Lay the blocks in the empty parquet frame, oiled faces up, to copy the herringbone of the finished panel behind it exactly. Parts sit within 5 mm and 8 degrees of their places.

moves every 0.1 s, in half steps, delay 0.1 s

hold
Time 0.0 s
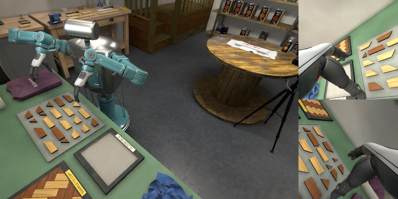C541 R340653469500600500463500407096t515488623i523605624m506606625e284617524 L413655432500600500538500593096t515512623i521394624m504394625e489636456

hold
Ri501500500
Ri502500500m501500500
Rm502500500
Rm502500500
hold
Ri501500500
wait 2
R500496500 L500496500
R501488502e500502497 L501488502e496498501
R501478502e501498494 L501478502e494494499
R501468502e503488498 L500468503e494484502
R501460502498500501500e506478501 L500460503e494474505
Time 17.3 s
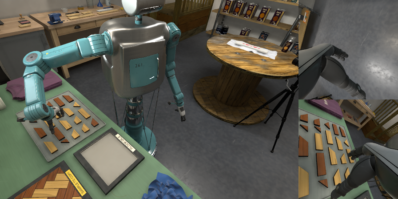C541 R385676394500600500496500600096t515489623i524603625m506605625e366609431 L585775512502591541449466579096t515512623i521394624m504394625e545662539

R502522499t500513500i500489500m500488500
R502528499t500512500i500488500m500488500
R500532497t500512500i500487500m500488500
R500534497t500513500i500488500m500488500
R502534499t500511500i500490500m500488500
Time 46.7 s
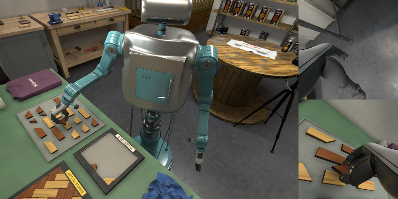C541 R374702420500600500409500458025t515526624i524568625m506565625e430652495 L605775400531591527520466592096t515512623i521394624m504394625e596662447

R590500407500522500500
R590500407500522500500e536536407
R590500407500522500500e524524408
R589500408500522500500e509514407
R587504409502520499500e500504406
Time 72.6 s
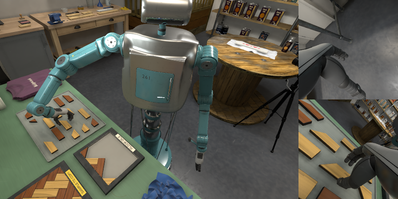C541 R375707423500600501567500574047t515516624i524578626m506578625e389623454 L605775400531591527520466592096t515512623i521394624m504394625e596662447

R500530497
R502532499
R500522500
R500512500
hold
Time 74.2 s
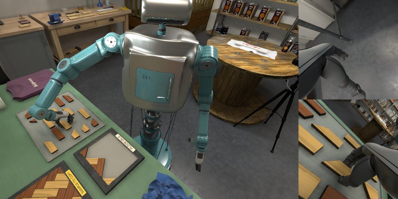C541 R375713423500600501567500574033t515520625i524568626m506568626e392627451 L605775400531591527520466592096t515512623i521394624m504394625e596662447

Rt501508499
R500498500
R500484500m500498499
R502468499500502500500
R513458488499512498500
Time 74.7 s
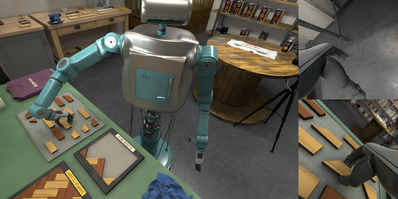C541 R375711423500600501567500574032t515522625i524568626m506569625e391627452 L605775400531591527520466592096t515512623i521394624m504394625e596662447

R530456473499524498500
R553460451500542500500
R575468433500558500500
R588484421499568498500
R595494413499574498500e504510499
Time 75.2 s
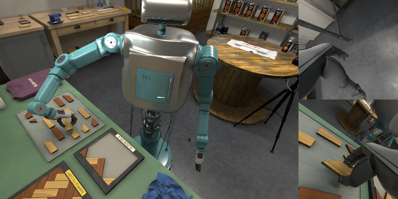C541 R388701411499600500589501546032t515522625i524568626m506569625e389623455 L605775400531591527520466592096t515512623i521394624m504394625e596662447

R598500411499576498500
R598500411499576498500
R598500411499578498500
R598500411499578498500
R598500411497578500500
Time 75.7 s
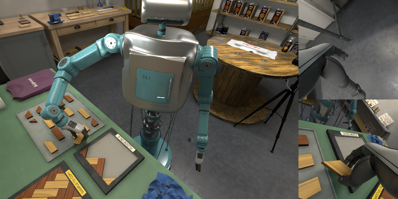C541 R414701388499600501598501478032t515522625i524568626m506569625e391627455 L605775400531591527520466592096t515512623i521394624m504394625e596662447

R598502411497576500500
R598500411497576500500
R597500412497574500500
R598498411497574500500
R600498409497574500500
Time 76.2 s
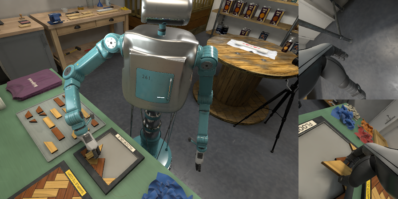C541 R439701365500600501562501421032t515522625i524568626m506569625e398636449 L605775400531591527520466592096t515512623i521394624m504394625e596662447

R595504413496574501500
R585510420496568501500
R567518439498552501500
R545522457498536501500
R523518478497520502500
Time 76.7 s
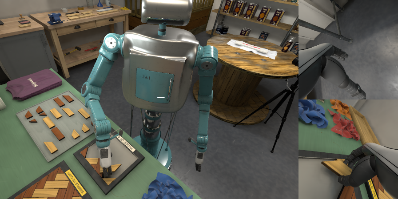C541 R460704346501600501510500400032t515522625i524568626m506569625e423653436 L605775400531591527520466592096t515512623i521394624m504394625e596662447

hold
hold
hold
R498510501483502497500
R498520507469504495500
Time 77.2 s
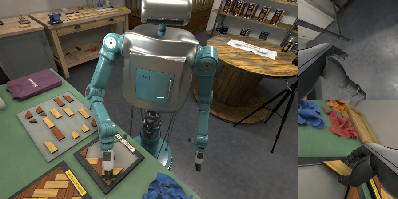C541 R462705344500600498504498400032t515522625i524568626m506569625e428655434 L605775400531591527520466592096t515512623i521394624m504394625e596662447

R498522511466502495500
R499518508472500499500
R501514504483500500500
R501510502
R500506500
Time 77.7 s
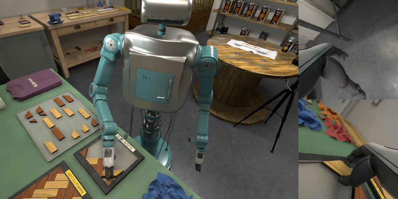C541 R462710345503597475502475403032t515522625i524568626m506569625e430659446 L605775400531591527520466592096t515512623i521394624m504394625e596662447

hold
hold
R500500500t500503499i500498499m500499500
R499498498t500499500i500499500m500499500
R499496498i500501500m500501500
Rt500499500i500502500m500502500
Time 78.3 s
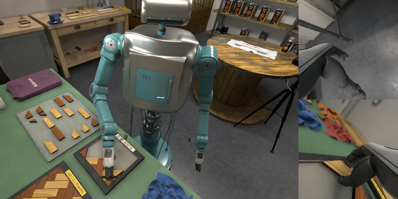C541 R462710344503597475502475403033t515520624i524569626m506569625e430659446 L605775400531591527520466592096t515512623i521394624m504394625e596662447

R500496500t500498500i500503500m500503500
Rt500497500i500503500m500503500
R499498496t500496500i500508500m500505500
R498500491t500498500i500506500
R497500490m500503500
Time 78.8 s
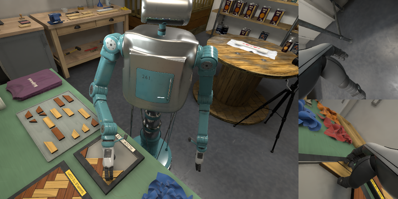C541 R462709344503597475502475403043t515517624i524575626m507574625e430659446 L605775400531591527520466592096t515512623i521394624m504394625e596662447

R497500490i500500499
hold
hold
R501500504
R500498507504500502500t501502500
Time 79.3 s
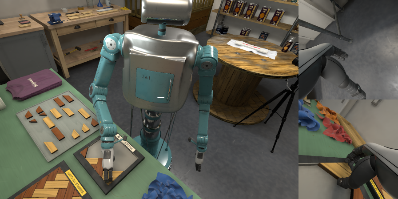C541 R461709342503597475502475403046t515515625i524577625m507576625e430659444 L605775400531591527520466592096t515512623i521394624m504394625e596662447

R501486502527502503500
R502474493548500504500t500501500
R502478493540498503500
hold
hold
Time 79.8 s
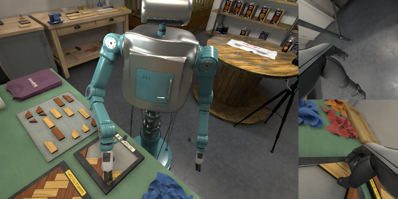C541 R461706343500600500502500400044t515517625i524577625m507576625e429655434 L605775399531591528520465592096t515512623i521394624m504394625e596662447

hold
R488488511500504500500t500498500i500502500m500502500
R470478527500506500500
R446478547501510502500
R429484565501514502500
